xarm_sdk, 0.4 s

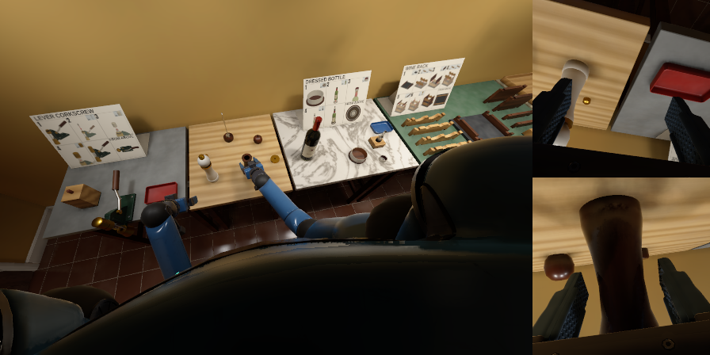R 629 -56 70, 85 17 -50, -20 98 0, 71. L 427 255 194, 50 0 -87, 0 100 0, 94. Base. Camera 93 -16 897, 45 -12 -88, -26 -97 0
right.set_servo_cartesian([629.3, -55.6, 69.9, -179.9, 60.2, -168.5])
right.set_gripper_position(642)
left.set_servo_cartesian([427.5, 254.6, 194.2, -179.8, 30.1, -179.9])
left.set_gripper_position(850)
base.move(0.0, 0.0, 0.0)

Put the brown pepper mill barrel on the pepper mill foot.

right.set_servo_cartesian([631.0, -54.7, 69.9, -180.0, 60.1, -168.6])
right.set_gripper_position(280)
left.set_servo_cartesian([427.1, 254.5, 194.3, -179.8, 30.1, -179.9])
base.move(-0.1, 0.0, 0.0)
